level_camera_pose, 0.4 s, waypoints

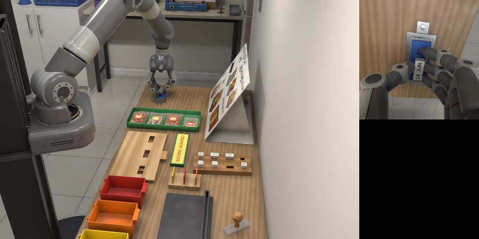R -87 775 1590, -5 100 1, -100 -5 5, 15, tips 0 -20 176, 30 17 178, 0 18 179, -30 17 178. Camera 1603, 0 51 86, 100 0 0
R478694647495600501400495505015t500500500i500500500m500500500r500500500

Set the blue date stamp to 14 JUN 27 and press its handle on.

R478694647495600501400495505012i500501500m500498500r500501500
